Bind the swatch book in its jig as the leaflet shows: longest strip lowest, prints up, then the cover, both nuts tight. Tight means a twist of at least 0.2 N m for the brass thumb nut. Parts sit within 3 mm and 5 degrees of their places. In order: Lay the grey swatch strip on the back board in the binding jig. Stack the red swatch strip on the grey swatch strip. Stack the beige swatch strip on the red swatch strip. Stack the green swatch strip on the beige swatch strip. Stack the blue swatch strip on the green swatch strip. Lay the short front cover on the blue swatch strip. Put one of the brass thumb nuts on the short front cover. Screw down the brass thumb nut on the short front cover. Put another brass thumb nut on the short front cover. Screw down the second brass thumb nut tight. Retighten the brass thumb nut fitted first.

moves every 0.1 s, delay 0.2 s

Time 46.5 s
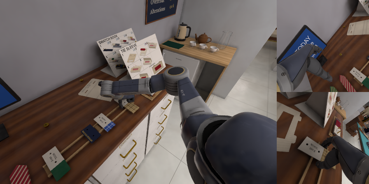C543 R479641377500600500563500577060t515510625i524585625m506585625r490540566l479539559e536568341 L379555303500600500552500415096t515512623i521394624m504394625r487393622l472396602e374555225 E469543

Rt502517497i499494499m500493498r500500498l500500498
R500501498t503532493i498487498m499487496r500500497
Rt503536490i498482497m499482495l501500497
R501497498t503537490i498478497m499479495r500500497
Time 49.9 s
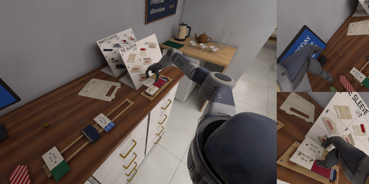C543 R523625420500600500422500563052t515514625i524581625m507581625r490543556l478542551e571570333 L379555303500600500552500415096t515512623i521394624m504394625r487393622l472396602e374555225 E469543

R503501497
R506502494
R511504490
R514507488
R512507490
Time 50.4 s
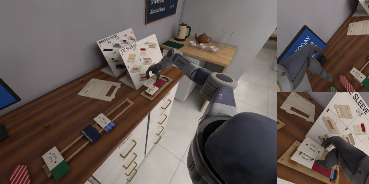C543 R524625419500600500422500563052t515514625i524581625m507581625r490543556l478542551e572570332 L379555303500600500552500415096t515512623i521394624m504394625r487393622l472396602e374555225 E469543

R507506493
R503505496
R500505498
R500508498
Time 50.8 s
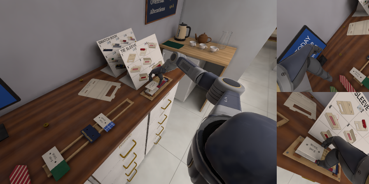C543 R529629416500600500422500563052t515514625i524581625m507581625r490543556l478542551e577573329 L379555303500600500552500415096t515512623i521394624m504394625r487393622l472396602e374555225 E469543

R499511498
R500512498
R500511499e496503501
R500508499
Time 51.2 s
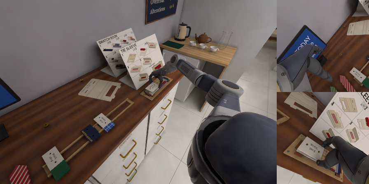C543 R529633416500600500422500563052t515514625i524581625m507581625r490543556l478542551e577575329 L379555303500600500552500415096t515512623i521394624m504394625r487393622l472396602e374555225 E469543

R500504499
R500502498
R500500498
R500499498500501500500
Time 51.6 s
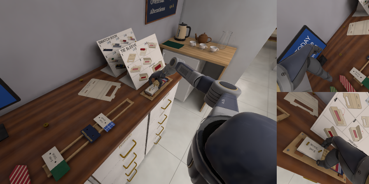C543 R529636416500600500422500563052t515514625i524581625m507581625r490543556l478542551e576576329 L379555303500600500552500415096t515512623i521394624m504394625r487393622l472396602e374555225 E469543

hold
hold
Rt502527494i499486498m499487497
Rt501509499i500495500m500495499
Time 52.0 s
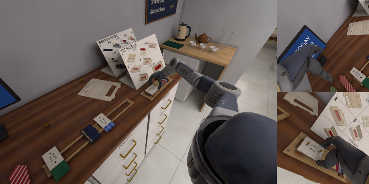C543 R529637416500600500423500563052t515514625i524581625m507581625r490543556l478542551e576576329 L379555303500600500552500415096t515512623i521394624m504394625r487393622l472396602e374555225 E469543

Rt500499500i500501500m500501500
Rt500498500i500502500m500502500
Rt500498500i500503500m500503500
Rt500497500i500504500m500504500
Rt500494500i500505500m500505500r500500503l500499501
R500495499t500496500i500502500m500502500r500499504l501498505
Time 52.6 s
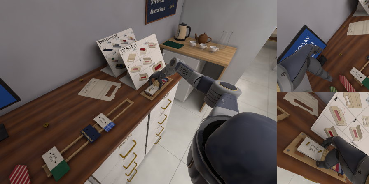C543 R529637416500600500423500563058t515511625i524584625m507584625r490543556l478542551e576576329 L379555303500600500552500415096t515512623i521394624m504394625r487393622l472396602e374555225 E469543

R500490498t500499500i500499500m500499500r500496505l500499504
R500482497r500498505l500499503
R498477496t500498500i499502500m500502500r500501504l501498503
R493479492500502500500r500501503l501498503
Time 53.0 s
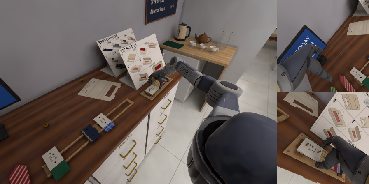C543 R529634415500600500423500563065t515507625i524586625m507586625r490540561l478540555e577575329 L379555303500600500552500415096t515512623i521394624m504394625r487393622l472396602e374555225 E469543

R487486486500505500500r500500502
R480492478500508500500i500501500l500500501e512488494
R473497470500511500500r500499501l500501501e513484493
R465499463500513500500e509480496
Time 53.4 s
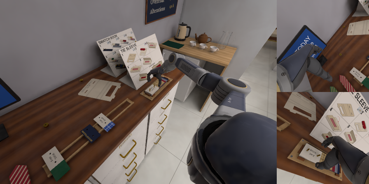C543 R525627412500600500426500567069t515505625i523588626m507588625r490541565l479538558e580571327 L379555303500600500552500415096t515512623i521394624m504394625r487393622l472396602e374555225 E469543

R459500457500515501500r500500501l501501501e504478499
R456500453500516501500e497490503 Le500500501
R454499452499517500500l500500501e487498510
R454499453500518500500e479501515 Le500501500
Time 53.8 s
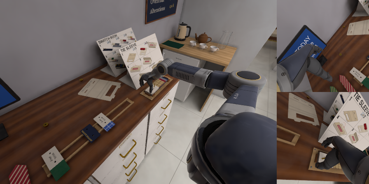C543 R509626395500600500441500581069t515505625i523588626m507588625r490540566l479539559e585562325 L379554303500600500552500415096t515512623i521394624m504394625r487393622l472396602e374554225 E469543

R455499454500518500500e470503520
R454499454500517501500e461504523
R455500453500517501500e451506524
R455499453500517500500e442507523
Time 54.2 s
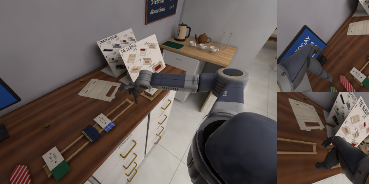C543 R489627375500600500464500593069t515505625i523588626m507588625r490540566l478539560e577562331 L379555304500600500552500415096t515512623i521394624m504394625r487393622l472396602e374555225 E469543

R455499452499517500500e434510519
R455499452499518500500e427511513
R456500453500518500500e424503507
R456500454500517500500e422503498
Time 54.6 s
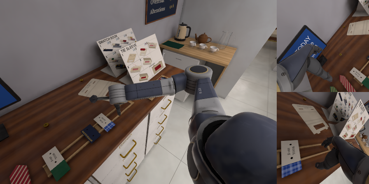C543 R469627354500600500489500599069t515505625i523588626m507588625r490540566l478539560e554566340 L379555303500600500552500415096t515512623i521394624m504394625r487393622l472396602e374555225 E469543

R455500453500517500500e423508489
R455500452499517500500e424500481
R456500452499516499500e426482474
R456499453500516499500e428472465
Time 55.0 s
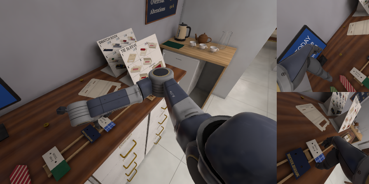C543 R450627334500600500515500599069t515505625i523588626m507588625r490540566l478539560e521568339 L379555303500600500552500415096t515512623i521394624m504394625r487393622l472396602e374555225 E469543

R456499453500517500500e433476457
R456498453500517501500e441489450
R457499454500516501500e449504445
R462500459500514501500
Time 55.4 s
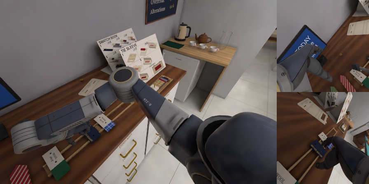C543 R430627314501600500540500591069t515505625i523588626m507588625r490540566l478539560e490560324 L379555303500600500552500415096t515512623i521394624m504394625r487393622l472396602e375555225 E469543

R468500465500512501500
R476504473500510501500
R482508480500507501500
R489509488500504501500
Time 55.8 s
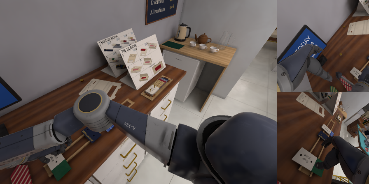C543 R414627297500600500558500581069t515504625i523588626m507588625r490540566l478539560e471563301 L380556304500600500552500415096t515512623i521394624m504394625r487393622l472396602e375555226 E469543

R495508494500502501500
hold
hold
hold
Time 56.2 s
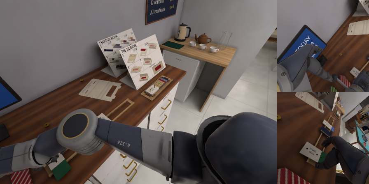C543 R409631292500600500563500578069t515505625i523588626m507588625r490540566l478539560e466567287 L380556304500600500552500415096t515512623i521394624m504394625r487393622l472396602e375555226 E469543

hold
hold
R503499500
hold
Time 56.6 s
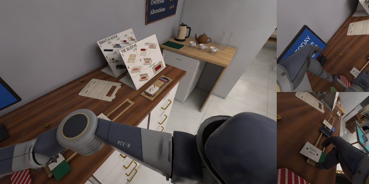C543 R409631292500600500563500578069t515505625i523588626m507588625r490540566l478539560e466567287 L380556304500600500552500415096t515512623i521394624m504394625r487393622l472396602e375555226 E469543

R503500500
hold
hold
R503501499t500503500i500498500m500498500
R504504499500501500500t500505500m500497500l501500499
